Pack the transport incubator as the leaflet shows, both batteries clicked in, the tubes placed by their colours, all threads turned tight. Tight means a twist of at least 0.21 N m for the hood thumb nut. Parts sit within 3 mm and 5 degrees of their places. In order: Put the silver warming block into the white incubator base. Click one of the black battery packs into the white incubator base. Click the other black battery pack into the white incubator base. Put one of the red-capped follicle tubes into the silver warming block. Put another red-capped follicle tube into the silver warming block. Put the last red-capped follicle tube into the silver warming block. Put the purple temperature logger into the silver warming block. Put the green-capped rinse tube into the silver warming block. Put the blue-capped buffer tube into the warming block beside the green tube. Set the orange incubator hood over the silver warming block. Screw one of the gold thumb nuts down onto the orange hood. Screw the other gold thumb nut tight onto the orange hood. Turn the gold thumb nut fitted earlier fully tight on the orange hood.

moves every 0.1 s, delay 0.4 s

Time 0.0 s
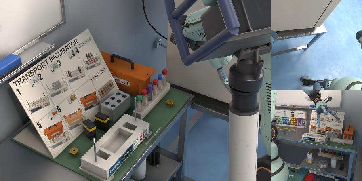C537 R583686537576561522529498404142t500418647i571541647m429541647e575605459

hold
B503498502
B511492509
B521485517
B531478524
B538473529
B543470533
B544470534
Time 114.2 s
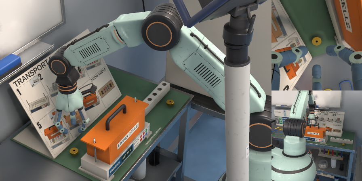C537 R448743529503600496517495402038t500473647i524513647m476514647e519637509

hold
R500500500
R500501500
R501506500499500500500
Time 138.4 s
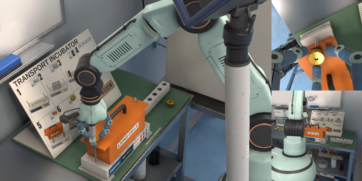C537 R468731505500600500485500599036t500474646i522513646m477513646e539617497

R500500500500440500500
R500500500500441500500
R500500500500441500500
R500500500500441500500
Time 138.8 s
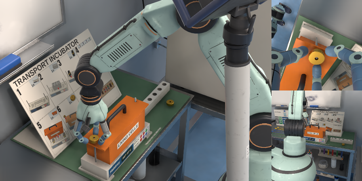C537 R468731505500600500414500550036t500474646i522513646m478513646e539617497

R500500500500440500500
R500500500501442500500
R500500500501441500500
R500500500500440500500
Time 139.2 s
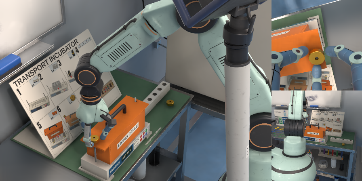C537 R468731505500600499412500453036t500474646i522513646m478513646e539617497

R500500500500441500500
R500500500500441500500
R500500500500441500500
R500500500500441500500
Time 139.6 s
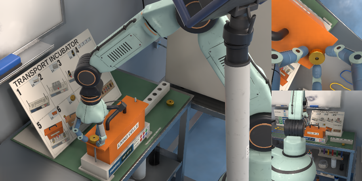C537 R469731505500600500481500402036t500474646i522513646m478513646e538617497

R500500500500441500500
R500500500500444500500t500505500i496497500m504497500
R500500500500467501500t500502500i499499500m500499500
Rt500505498i493496498m506496498
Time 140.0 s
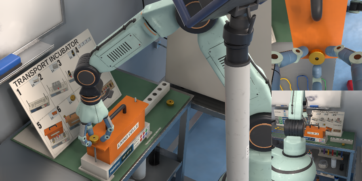C537 R468731505500600500555500417036t500474646i522513646m478513646e538617497

Rt500504500i496498500m503498500
R500500500500505500500m503499501
R500500500500525499500t500499500i501500500m500501500
R500500500500546499500t500503498i494497497m506496497
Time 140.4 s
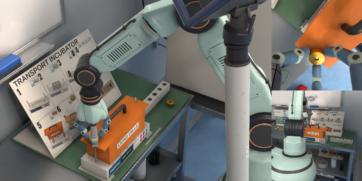C537 R468731505500600500594500466030t500477646i521512646m479512646e538617497

R500500500500556500500t500509495i487494493m512492493
R500500500500558500500t500510495i485493492m514491492
R500500500500560500500t500509496m513492493
R500499500500558500500
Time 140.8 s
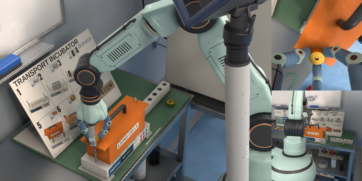C537 R468731505500600500582499443026t500479646i519510646m482511646e538617497

R500499500500559500500
R499499500500559500500
R499499500500560500500
R500499500500560500500
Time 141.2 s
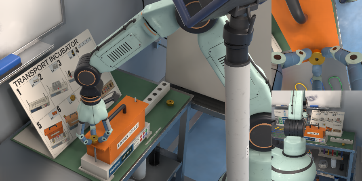C537 R469731505500600500508500400022t500481645i517508645m483510645e538617497

R500499501500560500500
R500499501500560500500
R500499501500560500500
R500499501499559500500i485496493
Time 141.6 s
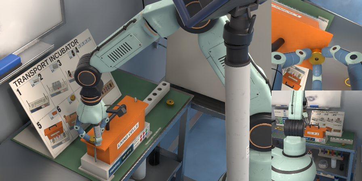C537 R469731505500600500428500431022t500481645i518508645m484510645e539617497

R500499501499559500500
R500499501500559500500
R500499501500560500500
R500499501500558500500
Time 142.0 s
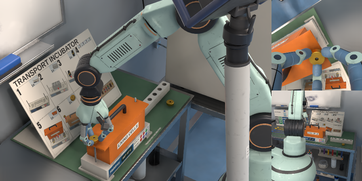C537 R469731505500600500401500513022t500481645i518508645m484510645e538617497

R500499501500559500500
R500499500500560500500
R501499500500560500500
R501499501500560500500
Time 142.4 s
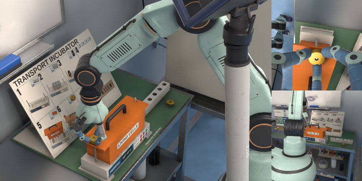C537 R468731505500600500448500585022t500481645i517508645m484510645e538617497

R501499500500560500500
R500499500500559500500
R500499500500559500500
R500499500500555500500
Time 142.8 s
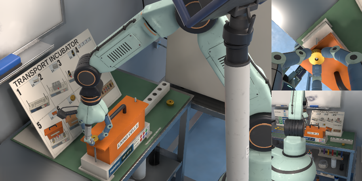C537 R468731505500600500534500594022t500481645i517508645m483510645e538617497

R500499500500535500500
R500499500500512500500
Rt500506497i488497495m510493494
Rt500504498i491499497m508495496
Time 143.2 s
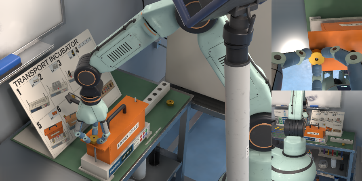C537 R468731505500600500597500523022t500481645i517508645m483510645e538617497

hold
hold
Rt500505498i490498496
hold
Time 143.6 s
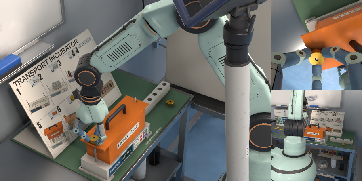C537 R468731505500600500599500513022t500481645i517508645m483510645e538617497

hold
Rt500502499i495499498m505497498
R500500500500499500500t500499500i500499500m501500500
Rt500498500i502501500m498501500
R500500500500496500500t500498500m498501500
R500500500500479500500
R500500500500461500500i501501500
R501500500500453500500t500499500i502502500m499501500
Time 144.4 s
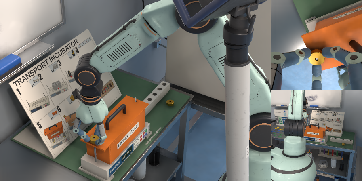C537 R468731505500600500599500514025t500480645i518509646m482511646e538617497

R501500500500450500500
R500500500500450500500t500498501
R500500500500450500500t500498501i502501501m498501501
R500500500500449500500t500498501
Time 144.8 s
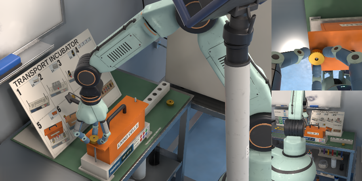C537 R468731505500600500586500551028t500478645i519510645m480511646e538617497

R500500500500450500500t500498501i501501501
R500500500500449500500
R500500500500449500500m499500500
R500500500500449500500
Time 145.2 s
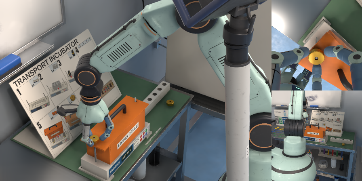C537 R469731505500600500519500598033t500476646i522512646m479513646e538617497

R500500500500450500500
R500500500500449500500
R500500500500453500500t500505500i496498500m505497500
R500500500500472500500m509495500
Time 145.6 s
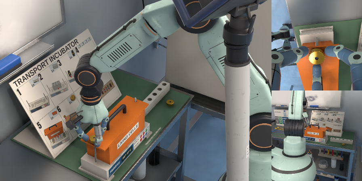C537 R469731505500600500446500584035t500475647i522512647m478513646e538617497

Rt500505500i496498500m504498500
Rt500505500i496498500m505498500
R499500500500505500500t500501500i498499500m500500499
R499500500500521500500t500505498i494497497m507496497
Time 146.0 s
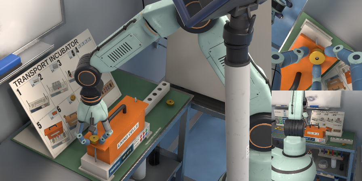C537 R469731505500600500407500537028t500478647i520511647m481511647e539617497

R500501500500539500500t500510495i488494494m513492493
R500500500500547500500
R499500500500550500500i488494494
R499500500500550500500t500511495i486493493m514492493
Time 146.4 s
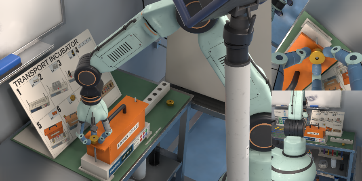C537 R469731505500600500409500542025t500479647i518510647m483510647e539617497

R499499500500551500500t500512494i485492492m515492492
R499499500500551500500t500513494m516491491
R499500500500550500500i485492492
R499499501500551500500
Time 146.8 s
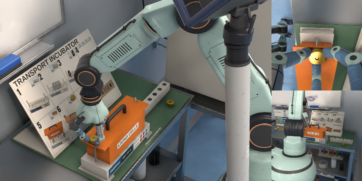C537 R469731505500600500458500591022t500480647i517510646m484509646e538617497

R499499501500551500500
R500499501500550500500
R500499501501550500500
R500499501501550500500
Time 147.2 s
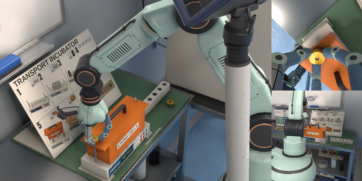C537 R469731505501600500531500595022t500481646i517510646m484508646e538617497

R500499501500547500500
R500499501500530500500
Ri485491492m517493491
hold
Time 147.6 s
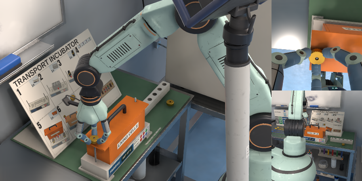C537 R469731505501600500592500539022t500481646i517510646m484508646e538617497

hold
Rt500506497i492495496m509496496
Rt500499500i499500500m500499500
Rt500498500i502501500m498501500
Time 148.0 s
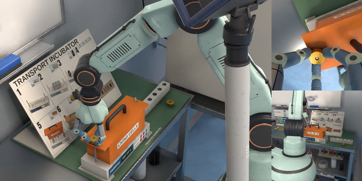C537 R469731505501600500599500513023t500480646i517510646m484509646e538617497

Rt500496500i504502500m497502500
Rt500494500i506503500m494504500
Ri504503500m494505500
Rt500497500m496503500
Ri501501500m499501500
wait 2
